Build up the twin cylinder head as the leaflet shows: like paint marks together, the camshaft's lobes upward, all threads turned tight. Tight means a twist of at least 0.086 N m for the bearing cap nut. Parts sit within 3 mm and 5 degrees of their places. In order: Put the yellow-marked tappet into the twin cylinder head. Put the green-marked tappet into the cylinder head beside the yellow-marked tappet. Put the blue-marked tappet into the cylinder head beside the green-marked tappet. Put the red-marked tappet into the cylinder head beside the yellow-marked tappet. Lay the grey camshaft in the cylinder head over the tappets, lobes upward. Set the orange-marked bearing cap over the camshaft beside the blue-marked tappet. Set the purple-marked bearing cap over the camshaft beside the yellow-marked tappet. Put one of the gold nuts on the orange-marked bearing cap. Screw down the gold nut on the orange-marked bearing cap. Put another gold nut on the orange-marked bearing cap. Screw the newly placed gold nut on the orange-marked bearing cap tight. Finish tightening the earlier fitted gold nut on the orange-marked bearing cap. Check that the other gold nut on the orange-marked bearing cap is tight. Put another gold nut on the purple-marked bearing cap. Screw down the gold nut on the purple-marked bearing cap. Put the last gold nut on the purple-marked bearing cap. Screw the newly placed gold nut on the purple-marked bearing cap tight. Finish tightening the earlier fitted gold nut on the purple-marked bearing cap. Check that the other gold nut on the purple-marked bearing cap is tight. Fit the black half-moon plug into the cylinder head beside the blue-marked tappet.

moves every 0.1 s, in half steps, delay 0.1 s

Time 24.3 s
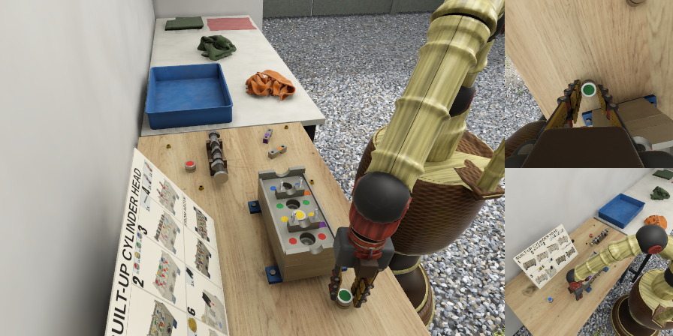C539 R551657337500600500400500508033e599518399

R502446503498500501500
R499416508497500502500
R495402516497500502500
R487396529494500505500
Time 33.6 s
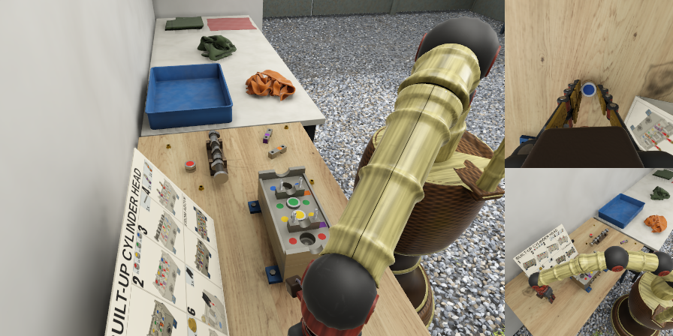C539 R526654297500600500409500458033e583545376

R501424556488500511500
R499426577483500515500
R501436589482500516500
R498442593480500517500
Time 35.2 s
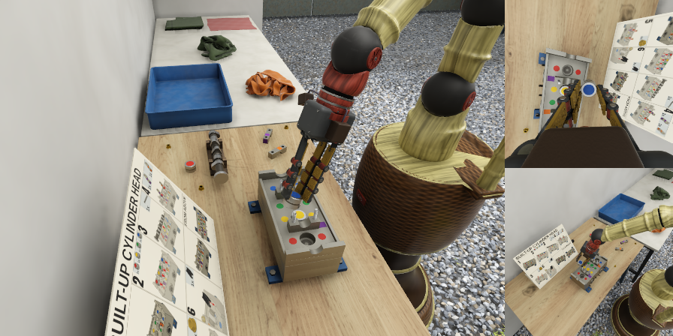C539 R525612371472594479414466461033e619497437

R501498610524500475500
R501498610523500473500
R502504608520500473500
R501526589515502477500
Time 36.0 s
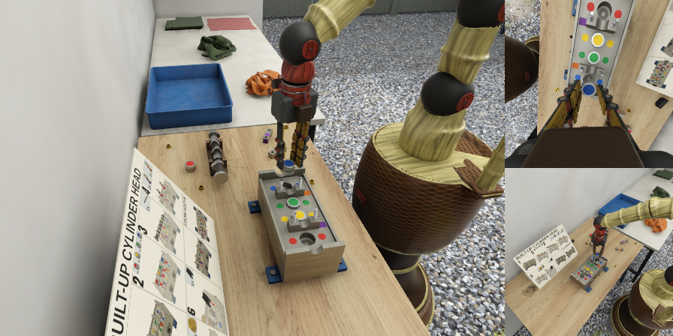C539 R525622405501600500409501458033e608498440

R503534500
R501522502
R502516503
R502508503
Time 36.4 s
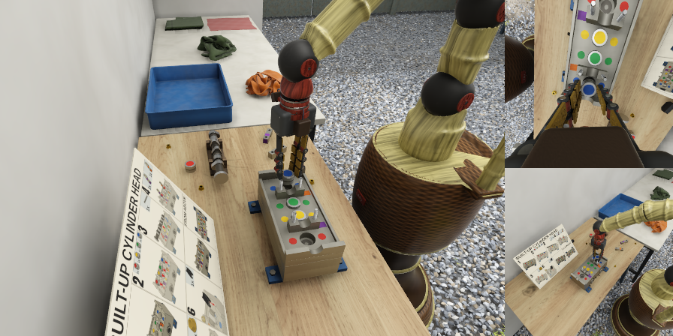C539 R525630405501600500409501458033e605500438

hold
hold
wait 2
R500508503
R500518503
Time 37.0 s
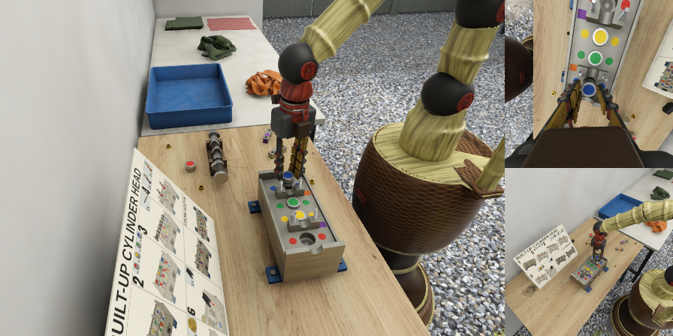C539 R526631405501600500409501458033e604501438

R500520503
R500514503
R502512503
R502514503500500503500
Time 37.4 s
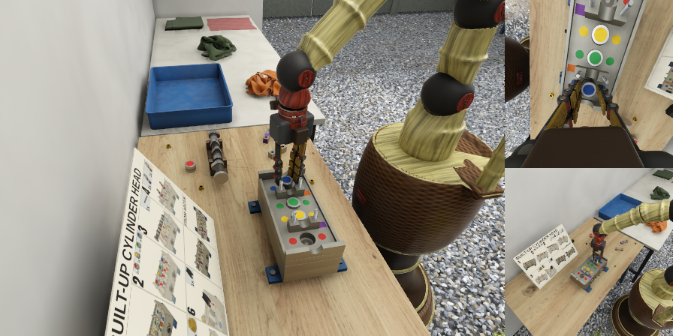C539 R525635405501600500409501458033e601502437

R502514503
R501512502
R501506502
hold
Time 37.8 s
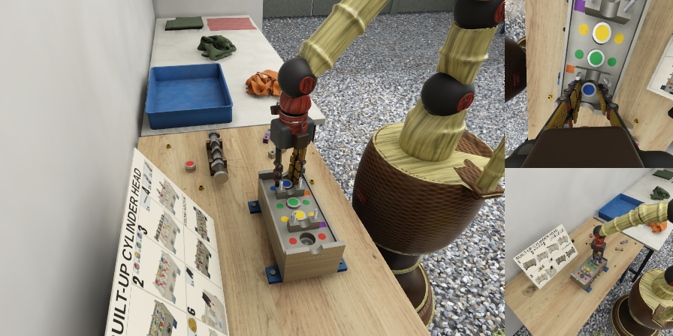C539 R525639405500600500409500458033e600503436

hold
R502496503500500500512
hold
hold
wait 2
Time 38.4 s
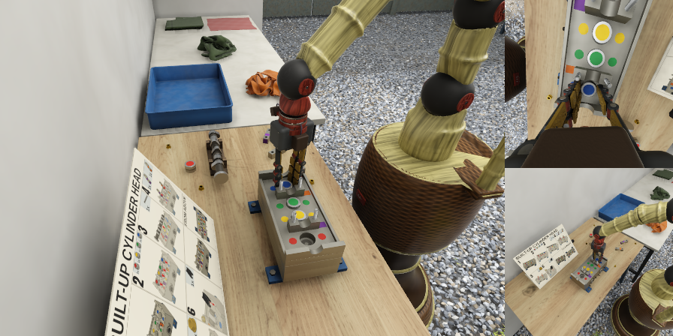C539 R525639405500600500409500458036e600503436

hold
R501494502
R501472502
R500446503
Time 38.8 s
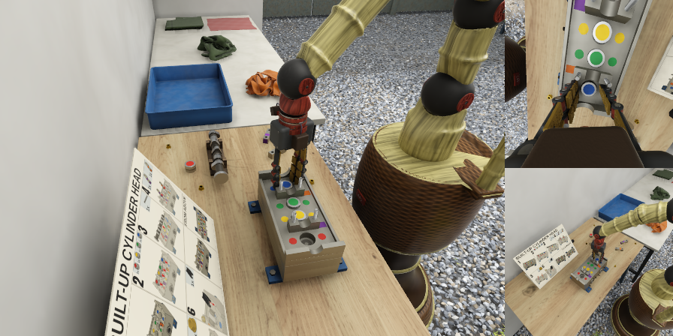C539 R525638405500600500409500458046e600503436

R491422509498502504500
R477416517496502508503
R447448536493506518500
R417494553492508526505
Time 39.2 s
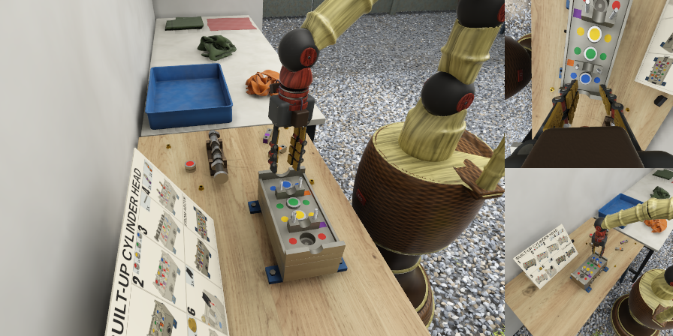C539 R522623407496600498409495459046e607499440

R404520562492510530500
R402524562494510532504
R406524561494510532500
R407524563496510528500
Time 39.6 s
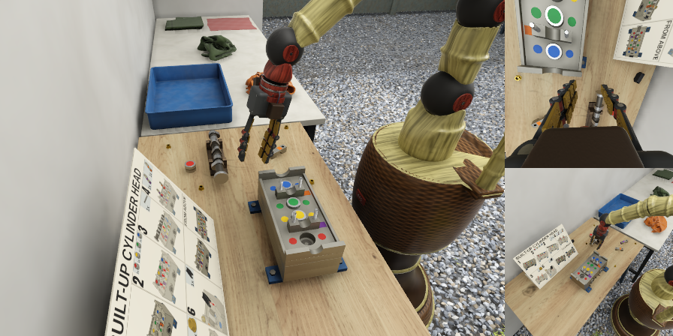C539 R502627420475597493410474466052e604501443

R408526565499512516500
R407526563502512503500
R407528563503510488500
R407530563505510476503
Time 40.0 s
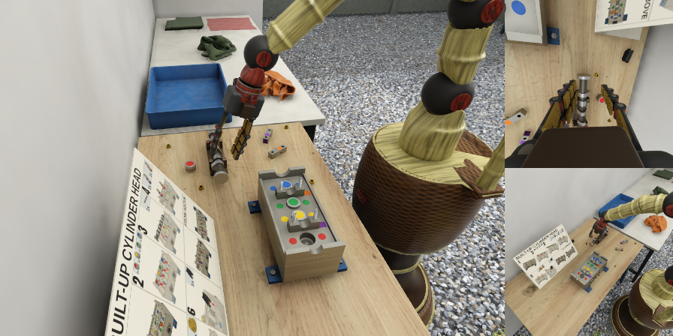C539 R482633432468595495409468473052e592506446

R410532563504510472500
R416534559504510472500
R434532548502508476500
R451530538501506482500
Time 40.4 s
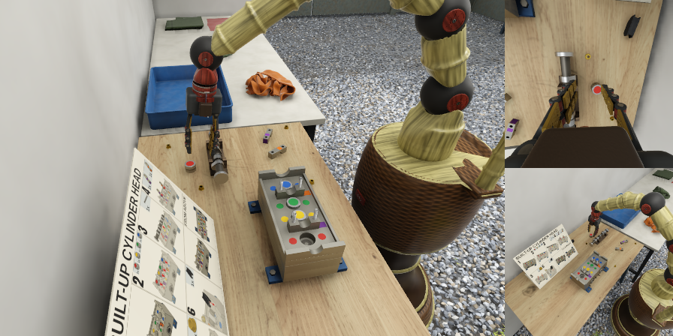C539 R463640445489599499403489479055e567520449

R466524528502504489500
R474520519501504492500
R481514511501502494500
R487510509500502497500
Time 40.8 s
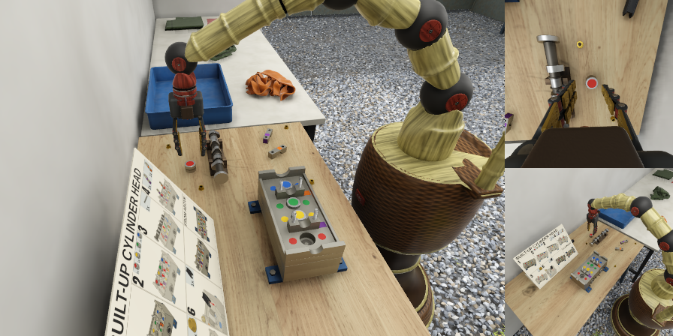C539 R456645451499600499402499482055e554532452

R495504506
hold
hold
R502496499
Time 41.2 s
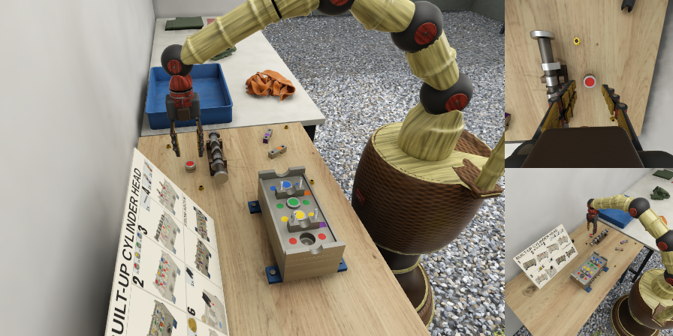C539 R454647452500600500402500483055e551535452

hold
hold
hold
hold
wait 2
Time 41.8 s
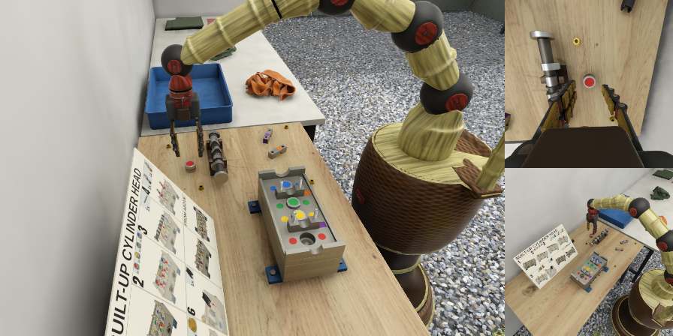C539 R454647451499600500402499483055e551535452

R502496499
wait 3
R502518496500500500495
R501538492
R502550493
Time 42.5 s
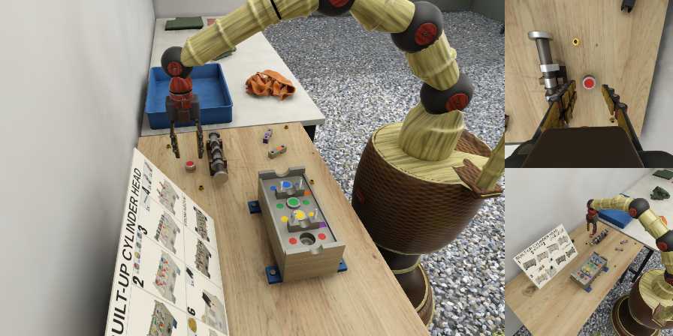C539 R454648451499600500402499483055e551536452

R502538496500500500500
R504522499
hold
hold
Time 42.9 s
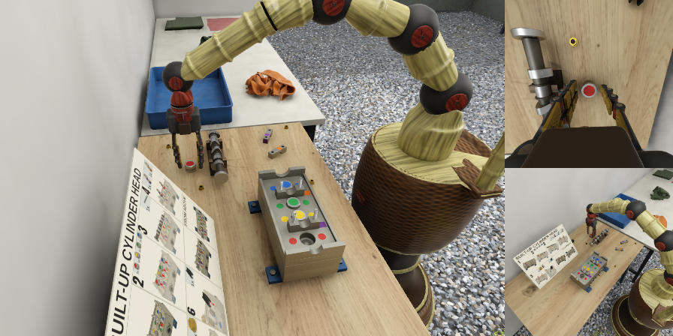C539 R454657450500600500402500483050e548540451

R503496500500500500460
R500498500500500500460
R500496500500500500460
R503496500500500500460
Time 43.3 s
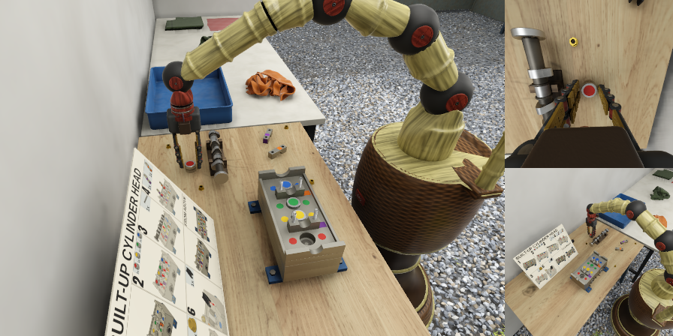C539 R454657450500600500402500483036e548541452

hold
hold
hold
hold
R502472499
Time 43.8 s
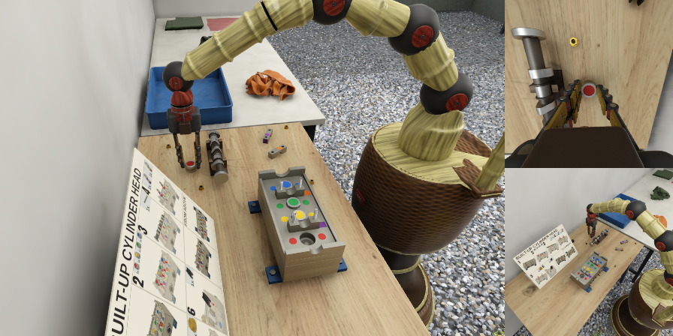C539 R454657450500600500402500483034e548540452

R508446494500500503500
R521422477500502510500
R539420459499504516500
R552422442498504521500
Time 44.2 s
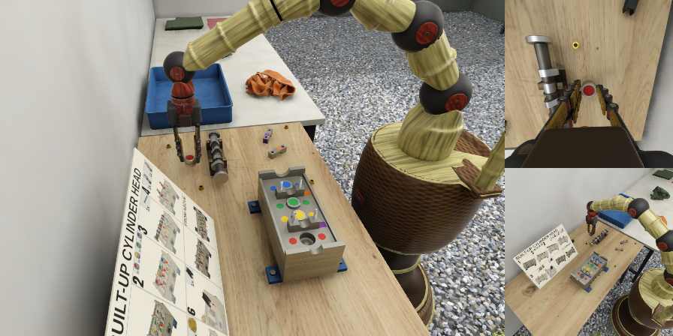C539 R455650449498600500402498483034e553533451

R562434432496506525500
R566448427493506528500
R569458425491506529500
R571462424488506528500
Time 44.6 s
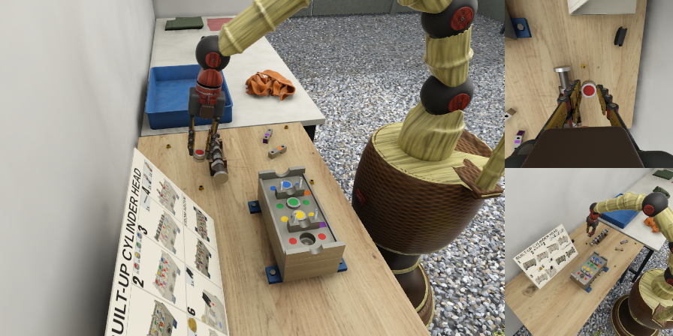C539 R468635434478598498403478487034e574515445

R571464424486504528500
R571464424485504523500
R571466424485504516500
R571466424486504508500
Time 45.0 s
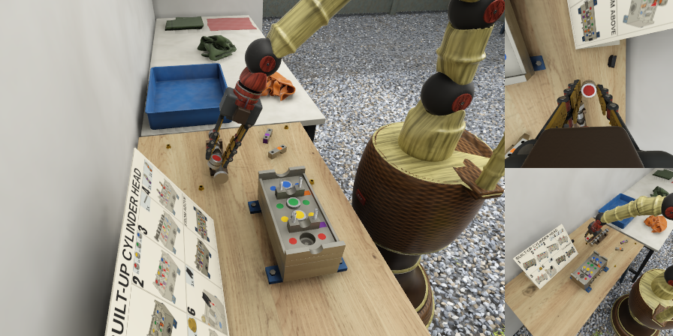C539 R482628417458590491410457494034e595505442

R571466424487504499500
R572466422490502490500
R573466424491502484500
R573466424496504478500
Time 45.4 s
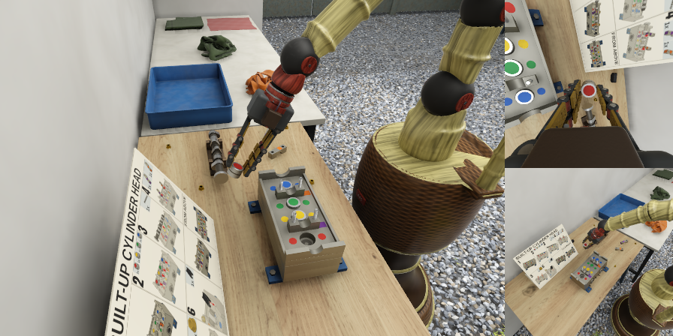C539 R497621400456588485411455500034e608500441

R575470423500504470500
R575476420505504466500
R575482420507504465500
R577486422510506466500
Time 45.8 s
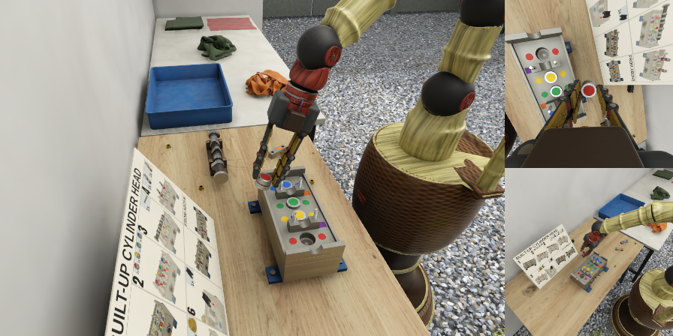C539 R513616383472595486404472504034e612498437

R578494423514506468500
R571510428514506472500
R561530438514504475500
R540546463508502484500
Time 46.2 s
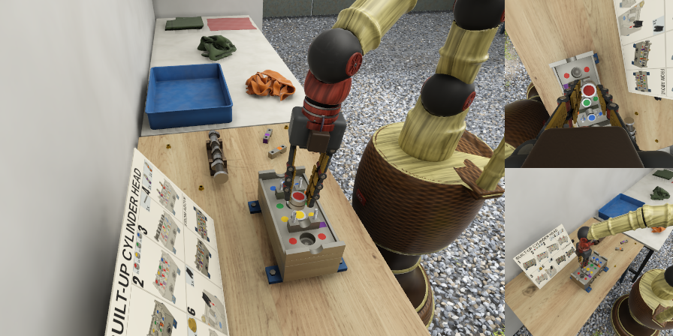C539 R528615367493600496401493507034e608500427

R516552488502502493500
R505546504
R501536504499500498500
R501526502
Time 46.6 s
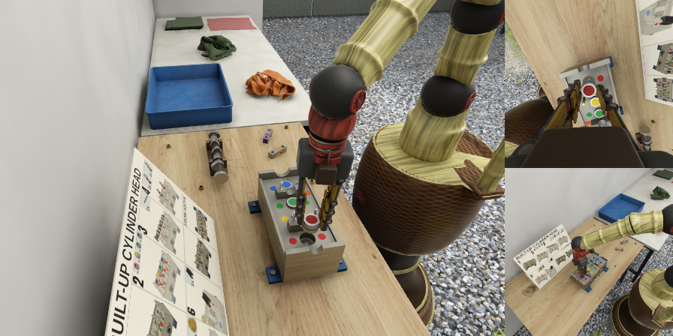C539 R533626361500600500400500509034e603504421

R500518500
R501506502
hold
hold
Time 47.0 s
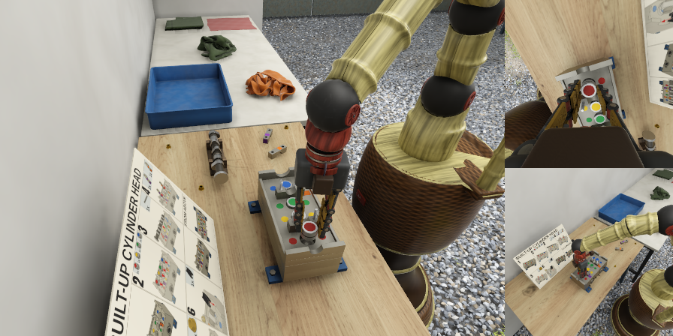C539 R533631361500600500400500508034e601506419

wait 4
R502496503
hold
hold
hold
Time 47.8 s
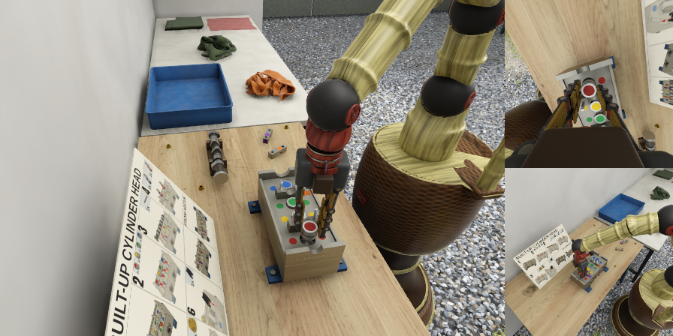C539 R533631361500600500400500508034e601506419

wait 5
R502508503
R500518503
R500520503
R501514502
R504512502
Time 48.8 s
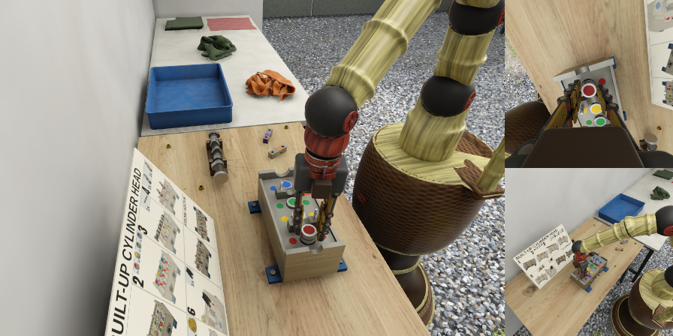C539 R533634361500600500400500508034e599507418

R502512503
R502514503
R502512503
R502506503
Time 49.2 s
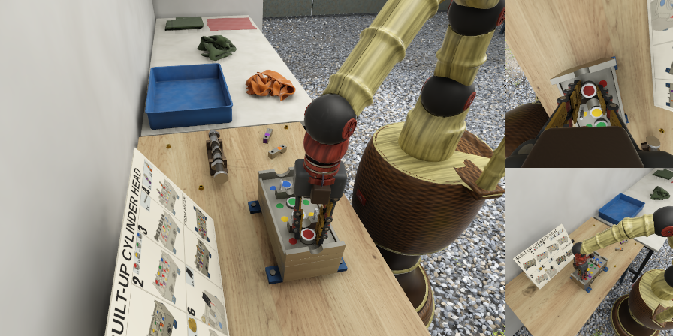C539 R533638361500600500400500508034e598508417

hold
hold
hold
R502496503500500500512
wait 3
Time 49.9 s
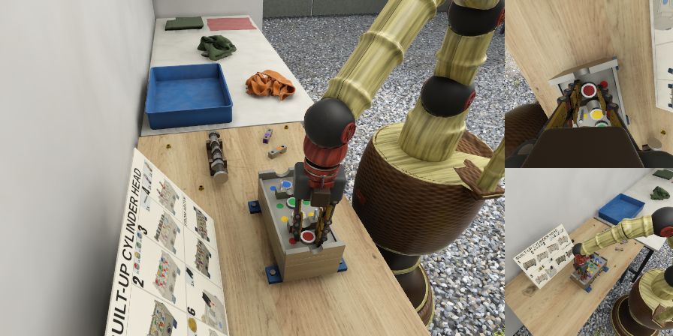C539 R533639361500600500400500508034e598509417

hold
hold
hold
hold
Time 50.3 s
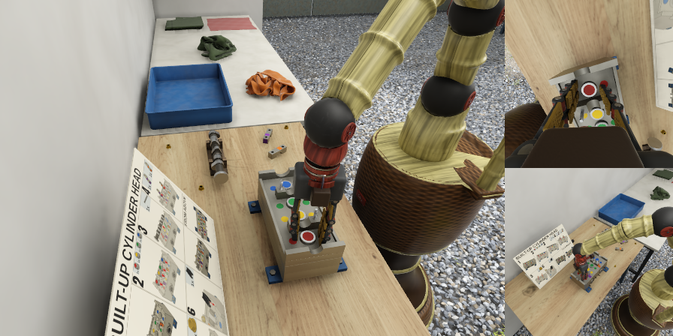C539 R533639362500600500400500508046e598509417

R501482502
R501458502
R500432503
R501412504
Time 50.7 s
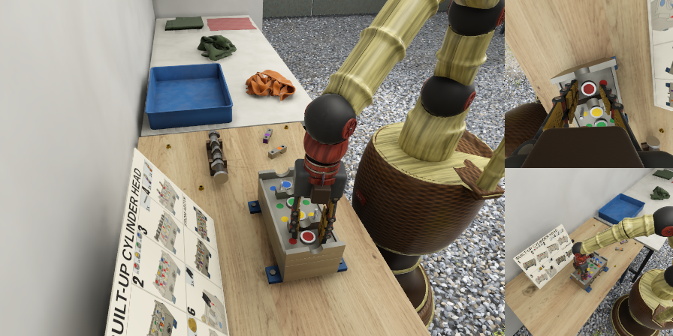C539 R533636361500600500400500508046e599507418

R493410518496498508503
R479424543490496517503
R468446568486496525504
R459466582484496529500
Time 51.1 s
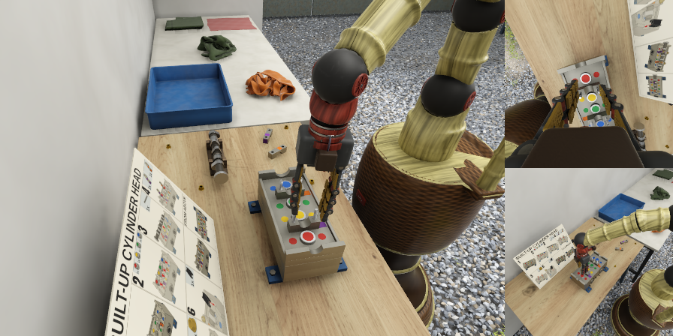C539 R531619365494600496400494507046e608501427

R458482588485494533506
R455486590487494537500
R454486593490494534505
R453490599496496528500
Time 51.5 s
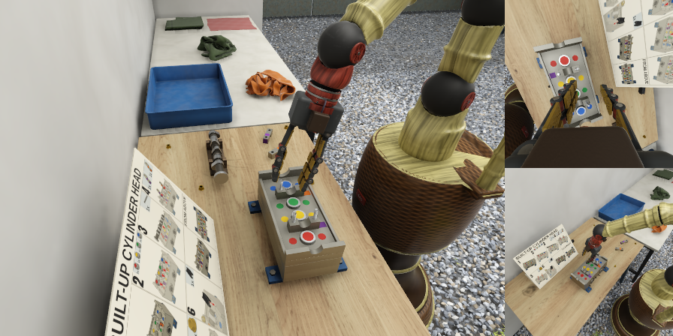C539 R522614383472595484404472505052e620496440

R451498603504496522500
R450508604511496515500
R451518603513498508505
R453526601514498505500
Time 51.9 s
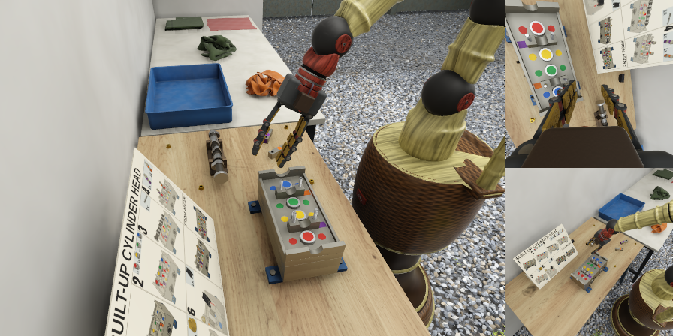C539 R512614404457589483410457501054e624496446

R454530600514498505503
R454532600515498504500
R454532600515496504500
R454532600514496505500
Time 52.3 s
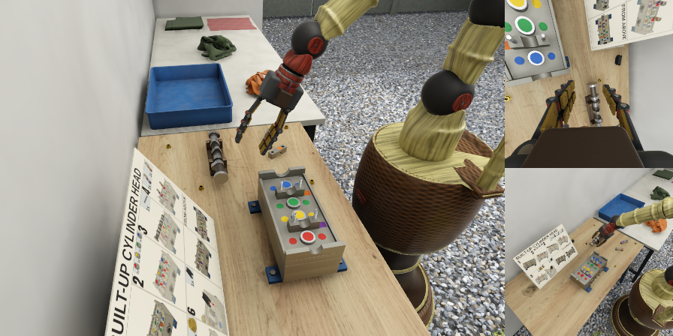C539 R502620425455589490411455495060e616498448

R454532600514498505500
R456532602512498503500
R454532600507496500500
R456532599502494496500
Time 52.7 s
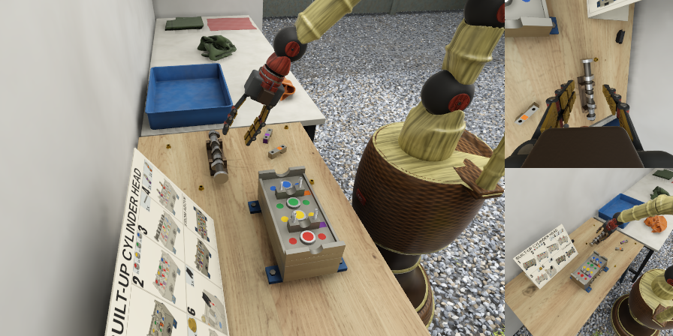C539 R492627445453588497412453488060e607501451

R461532588499494496500
R469528570498496497500
R481528546496496498500
R492528526
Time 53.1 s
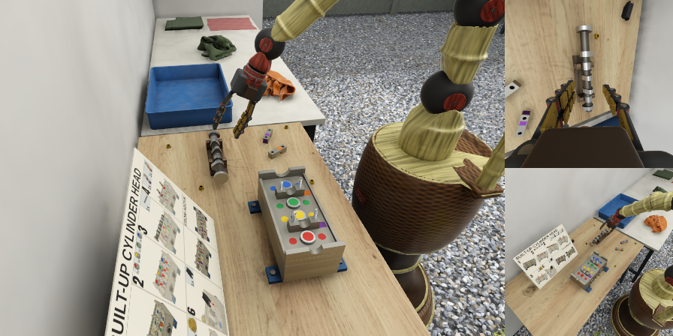C539 R484634463457590494411456485060e595507458

R497528512500500500500
R500522503
R502512499
R503504500
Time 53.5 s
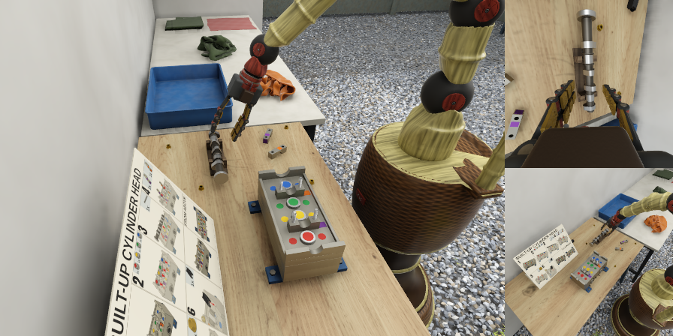C539 R482640467457590492411457484060e591510460

R503498500
hold
hold
hold
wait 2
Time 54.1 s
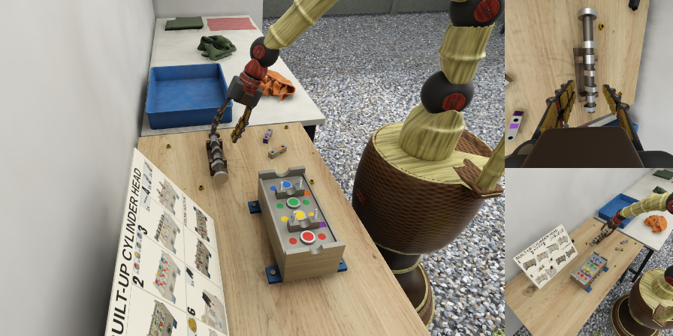C539 R482641467457590492411456484060e590511460

R503498498
hold
hold
hold
R494512495500500500492
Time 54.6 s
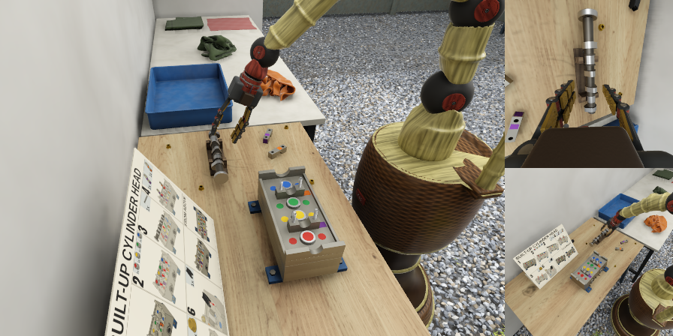C539 R482641467457590492411456484060e590511460

R486530491500498500488
R482544489
R480544490
R482536493
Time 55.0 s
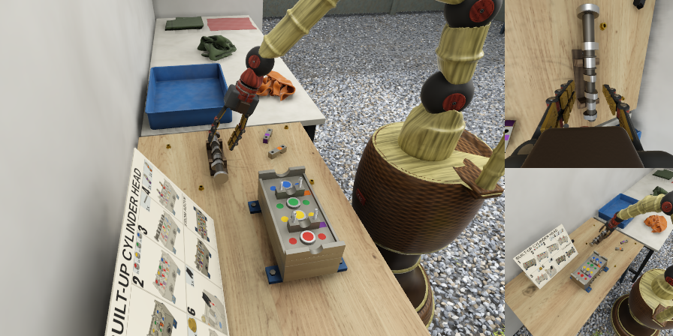C539 R478648465458590492411457484060e585514460

R488526497
R494514499
hold
hold
